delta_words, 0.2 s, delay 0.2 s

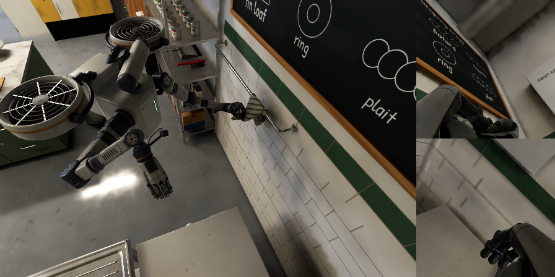R -168 759 341, 10 98 -15, 56 -18 -81, 47, tips 15 15 124, 21 78 125, 4 78 126, -13 78 122, -28 80 109. L 185 919 859, 36 -1 -93, -4 100 -3, 0, tips 17 -37 125, 22 -51 126, 8 -49 125, -12 -47 122, -28 -49 110. Camera 2082, 0 80 60, 100 0 0

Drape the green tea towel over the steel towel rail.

R open 1t500500500i500500500m500500500r500499500l500500500 Lt503461480i496523489m497510494r500499500l500500500
